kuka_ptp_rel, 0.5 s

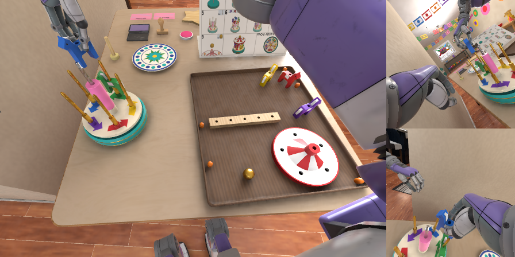R joints 130 7 -91 56 114 -57 -5, 609 126 985, -20 16 -97, 58 82 2, 15, tips 16 32 125, 21 63 125, 4 61 125, -13 59 121. L joints 100 94 -84 108 147 -16 -65, 518 362 909, 43 -24 -87, -76 42 -50, 10, tips 15 -34 125, 21 -60 126, 4 -59 125, -12 -60 122. Torso joints 341. Base. Head -18 59. Camera 174 -21 1204, 48 -16 -86, -31 -95 0

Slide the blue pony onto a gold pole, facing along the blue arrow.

R: PTP_REL {A1 -2.63, A2 -8.48, A3 -1.32, A4 -7.83, A5 0.04, A6 2.62, A7 -1.99}
R: GRIP(0.0)
L: PTP_REL {A1 0.02, A2 -0.03, A3 -0.15, A4 -0.02, A5 0.22, A6 0.06, A7 -0.27}
L: GRIP(10.5)
